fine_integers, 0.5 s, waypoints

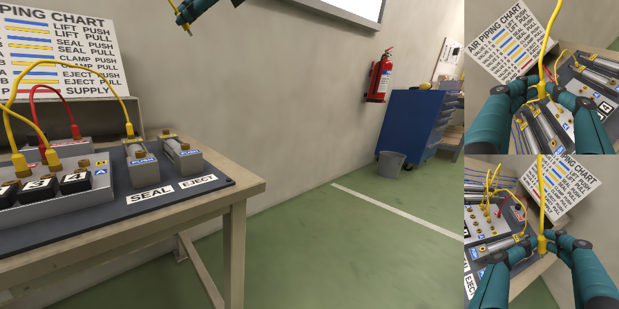R 660 -146 337, 64 63 -45, 76 -42 50, 7, tips 0 -13 145, 12 11 147, -12 13 146. L 570 197 345, 88 -20 -44, -42 -75 -51, 8, tips 0 13 145, 12 -11 146, -12 -12 147. Base. Head -25 20. Camera 186 -39 195, 85 -40 -34, -42 -91 0
66036,-14558,33742,-20144,-16322,-15930,739,0,-1269,14464,1151,1060,14664,-1152,1299,14613,56959,19702,34461,-22948,10038,-15388,786,0,1344,14454,1151,-1076,14620,-1152,-1229,14652,0,0,0,-4350,3481

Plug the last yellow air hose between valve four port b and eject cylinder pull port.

68936,-13113,32885,-21341,-12232,-16814,0,0,1605,12728,1152,-1263,13440,-1151,-980,13475,58042,15100,33545,-23323,5419,-16737,0,0,-704,13455,1151,494,13908,-1152,481,13942,16,19,2,-4349,3468
